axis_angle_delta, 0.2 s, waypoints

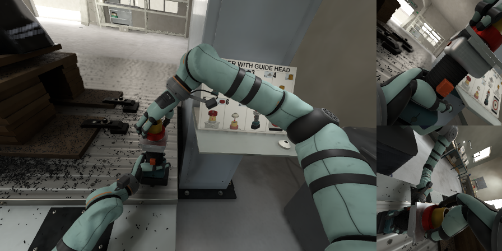R 560 -107 226, 29 10 -95, -35 94 -1, 51, tips 12 8 105, 18 72 105, 4 71 105. L 561 -137 98, -1 -100 0, -100 1 1, 21, tips 10 -11 107, 21 -48 99, 4 -41 99. Base. Head -24 20. Camera 244 -39 483, 71 -38 -59, -39 -91 12

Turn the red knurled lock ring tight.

right position: 0.0 0.0 0.1; rotation: 0.00 -0.01 -1.00 26.1; gripper: 3.5; thumb: 0.3 2.6 -0.4; index: 0.0 -1.9 -0.2; middle: 0.0 -1.2 -0.2
left position: -0.1 0.0 0.1; rotation: -0.02 -0.99 0.13 0.5; gripper: 0.6; thumb: 0.1 -1.8 -0.1; index: -0.3 1.2 -0.5; middle: 0.0 0.9 -0.6
base: 0.0 0.0 0.0
